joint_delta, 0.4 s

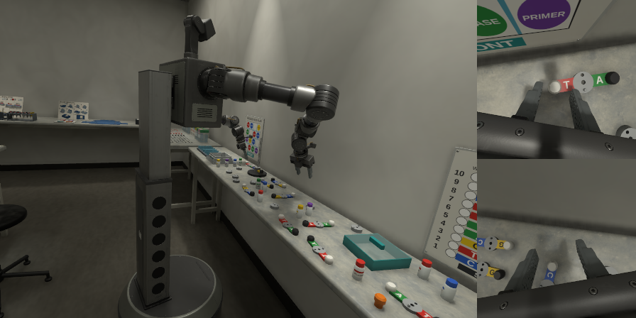R joints 84 53 -114 108 -38 -31 -57, 561 -330 133, 50 9 -86, 18 -98 0, 58. L joints 56 33 -58 54 -58 -18 -121, 678 327 60, 35 -21 -91, -53 -85 0, 42. Torso joints 843. Base. Camera -413 -1085 467, 57 79 -24, 82 -56 9

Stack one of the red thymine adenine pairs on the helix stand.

R501523501496506514480500 L499497499495505500497500
